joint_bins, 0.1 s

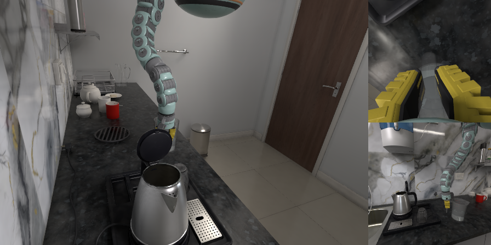R joints -131 -2 14 14 -142 21 42, 229 175 114, -3 -12 -99, 93 -37 1, 12. Torso joints 1036. Camera 496 925 530, -39 -83 -39, -92 39 8

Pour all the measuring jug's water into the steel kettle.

133 126 131 133 130 132 135 18 128
